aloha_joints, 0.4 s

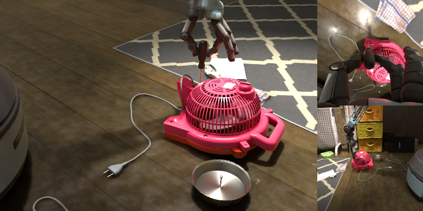R joints -24 81 -8 59 6 41 43, 850 261 219, 2 -7 -100, 91 -42 5, 19, tips 0 -25 175, 30 100 175, 0 17 177, -30 94 176. Torso joints 133. Camera 544 -824 707, 12 84 -53, 99 -14 1
[-0.418, 1.406, -0.148, 1.030, 0.104, 0.718, 0.745, 0.12, 0.000, -0.025, 0.175, 0.030, 0.100, 0.175, 0.000, 0.017, 0.177, -0.030, 0.094, 0.176, 0.133]

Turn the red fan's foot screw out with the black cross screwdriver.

[-0.360, 1.394, -0.006, 1.058, -0.152, 0.674, 0.072, 0.03, 0.000, -0.011, 0.170, 0.030, 0.099, 0.175, 0.000, -0.006, 0.167, -0.030, 0.095, 0.176, 0.133]
